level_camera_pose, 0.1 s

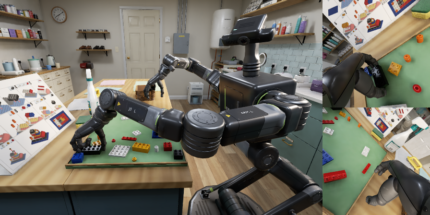R -37 277 934, 4 100 1, -98 4 -21, 70, tips 15 4 124, 24 89 125, 6 90 125, -10 40 66, -21 39 60. L -262 360 512, 0 100 0, 100 0 7, 70, tips 15 -4 125, 24 -89 126, 6 -89 125, -10 -40 66, -22 -39 60. Base. Camera 392, 0 35 94, 100 -1 0
R491569484504600501402504479070t500500500i500500500m500500500r500500500l500500500 L435590378500600500600500507070t500500500i500500500m500500500r500500500l500500500 B500500500

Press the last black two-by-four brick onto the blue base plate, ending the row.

Rr500500499 L435590378500600500600500508067t500498500i500502500m500503500
